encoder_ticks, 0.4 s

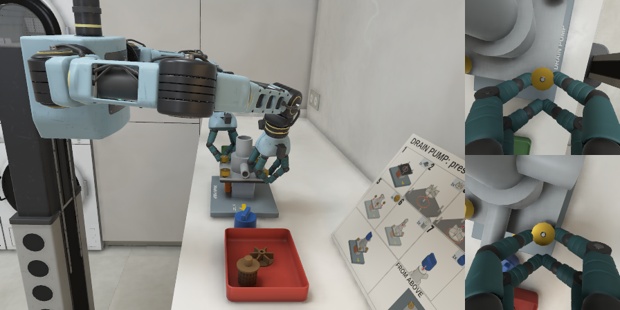R joints 93 30 -102 84 107 -71 32, 507 -70 104, -8 25 -96, 95 31 0, 19, tips 17 -16 130, 19 19 131, -19 4 126, -19 -5 126. L joints 83 46 -92 122 84 -72 85, 393 72 104, 4 -25 -97, -99 -17 0, 19, tips 21 18 130, 19 -18 131, -19 -5 126, -19 5 126. Torso joints 804. Base. Camera 377 -920 463, 4 94 -34, 100 -3 4
3106,2388,882,3005,3261,1245,2414,19,17,-16,130,19,19,131,-19,4,126,-19,-5,126,2995,2575,1002,3431,3001,1231,3014,19,21,18,130,19,-18,131,-19,-5,126,-19,5,126,804,0,0,2048

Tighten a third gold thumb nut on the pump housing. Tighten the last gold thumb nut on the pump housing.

3107,2390,881,3008,3260,1247,2426,36,17,-29,130,19,32,131,-19,19,128,-19,-19,128,2995,2576,1002,3430,3004,1231,3005,31,20,25,131,19,-25,131,-19,-14,128,-19,14,128,804,0,0,2048
